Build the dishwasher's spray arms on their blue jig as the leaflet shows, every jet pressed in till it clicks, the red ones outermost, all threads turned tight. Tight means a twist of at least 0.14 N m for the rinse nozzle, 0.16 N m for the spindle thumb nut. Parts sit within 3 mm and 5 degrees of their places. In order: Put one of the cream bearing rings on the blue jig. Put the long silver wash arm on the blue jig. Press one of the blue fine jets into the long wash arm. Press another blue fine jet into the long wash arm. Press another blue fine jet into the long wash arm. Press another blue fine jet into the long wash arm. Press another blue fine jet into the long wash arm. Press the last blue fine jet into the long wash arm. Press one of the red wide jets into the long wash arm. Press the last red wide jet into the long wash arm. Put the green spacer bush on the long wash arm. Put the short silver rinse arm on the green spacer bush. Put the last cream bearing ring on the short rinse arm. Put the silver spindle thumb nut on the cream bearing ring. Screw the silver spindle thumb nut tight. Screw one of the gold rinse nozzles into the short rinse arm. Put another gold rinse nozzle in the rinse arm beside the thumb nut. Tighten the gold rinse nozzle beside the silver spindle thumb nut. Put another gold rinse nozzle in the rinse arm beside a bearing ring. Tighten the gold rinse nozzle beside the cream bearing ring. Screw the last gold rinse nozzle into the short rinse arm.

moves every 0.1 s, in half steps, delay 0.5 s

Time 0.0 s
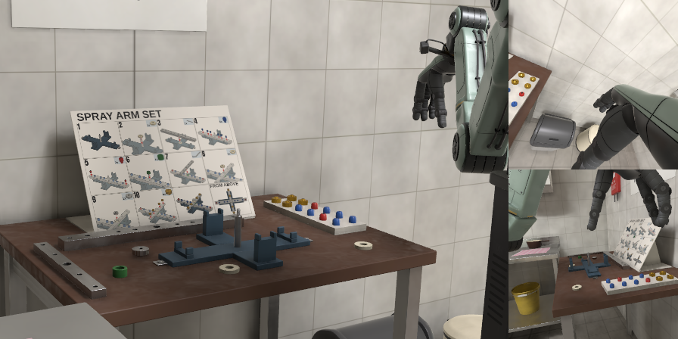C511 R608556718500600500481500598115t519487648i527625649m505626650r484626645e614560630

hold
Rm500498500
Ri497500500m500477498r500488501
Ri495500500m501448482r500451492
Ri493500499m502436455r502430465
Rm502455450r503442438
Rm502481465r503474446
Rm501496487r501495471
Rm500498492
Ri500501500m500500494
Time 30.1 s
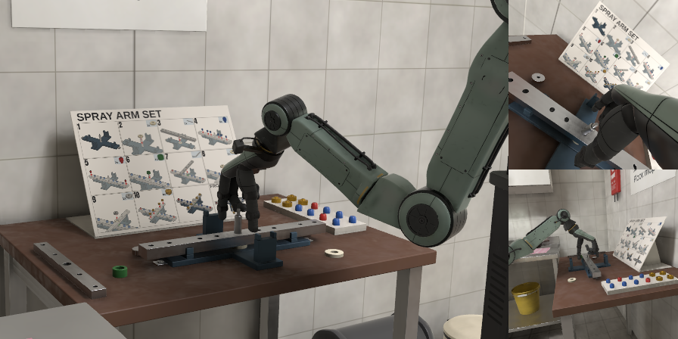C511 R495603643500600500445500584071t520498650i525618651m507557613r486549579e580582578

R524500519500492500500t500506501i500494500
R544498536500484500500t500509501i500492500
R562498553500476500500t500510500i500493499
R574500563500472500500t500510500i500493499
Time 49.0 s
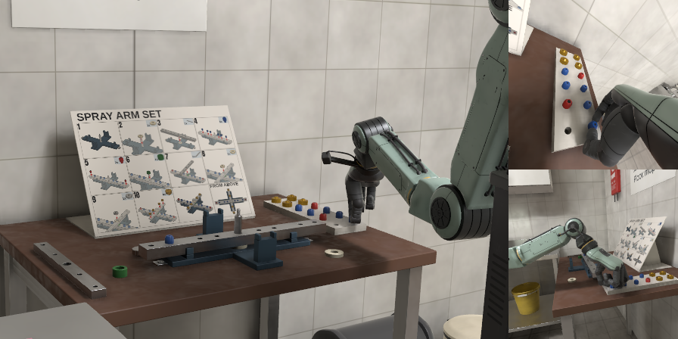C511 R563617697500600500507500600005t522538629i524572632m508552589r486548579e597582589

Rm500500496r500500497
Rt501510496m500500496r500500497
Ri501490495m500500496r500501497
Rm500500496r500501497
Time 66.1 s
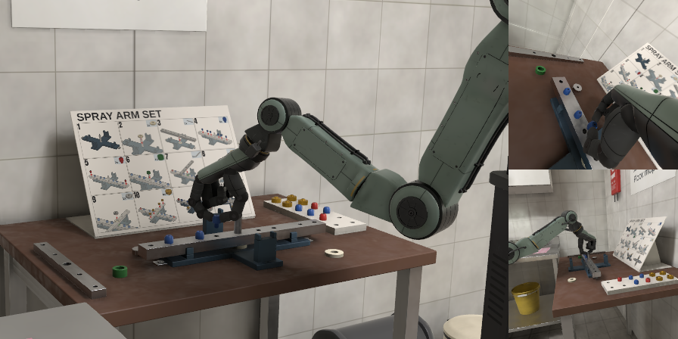C511 R483604637500600500409500541004t522540628i525571630m508554576r486551567e577580583

R500522500
R500520500
R502518499
R500510500
hold
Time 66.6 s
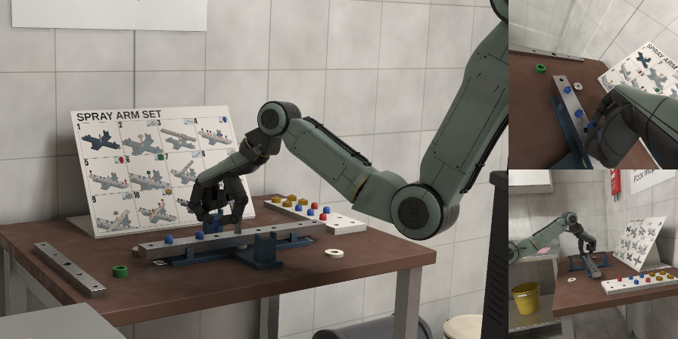C511 R483607637500600500409500541004t522540628i525571630m508554576r486551567e578580582

hold
R500510500t503514494i502486492r500500501
R502514499t504517492i503484490
R502518499
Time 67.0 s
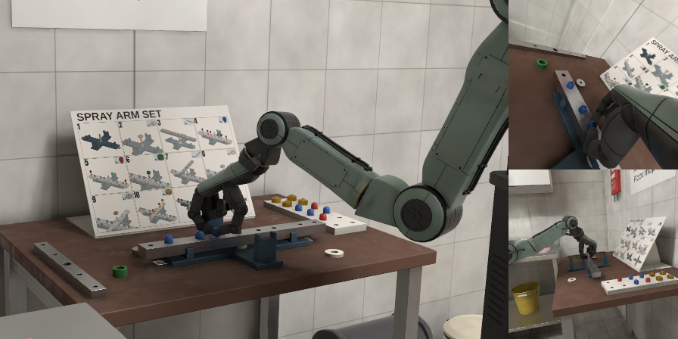C511 R483611637500600500409500541004t522540628i525571630m508554576r486551567e579581581

R500522500
Rr500500499
R499518498
R499510498t501518493i503483492
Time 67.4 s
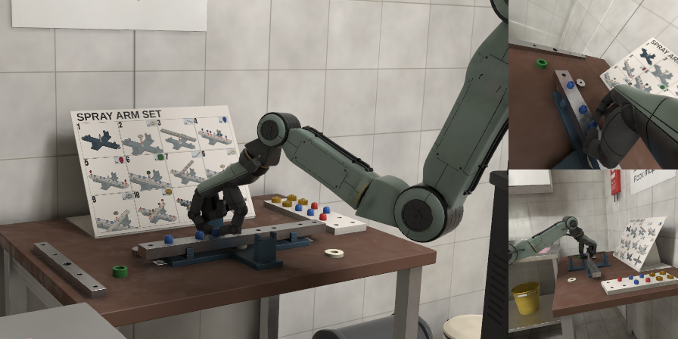C511 R483611637500600500409499541004t522539628i524571630m508554576r486551567e579581581

R501502497
R501496497
R499492498
R498492496t500517491i499483489
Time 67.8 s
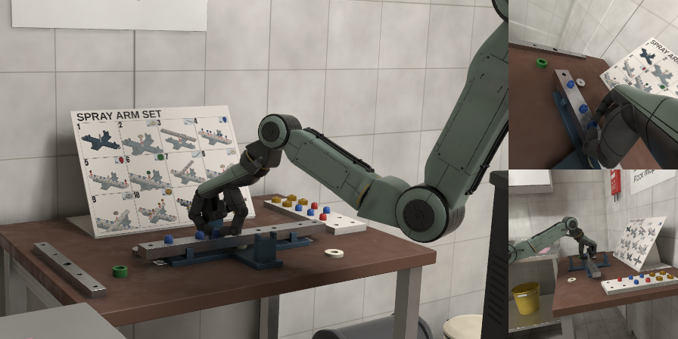C511 R483612637499600501409499541004t524539627i524570629m508554576r486551568e579581581

R499492498
hold
R499494498
hold
